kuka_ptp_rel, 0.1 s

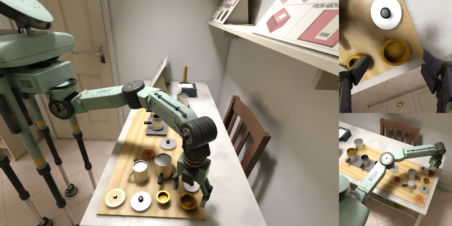R joints -4 105 95 54 -105 -95 58, 829 -267 82, 0 0 -100, 95 -32 0, 87. Torso joints 557. Base. Camera 809 -613 584, -13 85 -52, 99 17 3

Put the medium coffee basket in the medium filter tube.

PTP_REL {A1 -0.17, A2 -0.69, A3 0.08, A4 0.50, A5 0.48, A6 0.58, A7 -0.26}
GRIP(72.1)
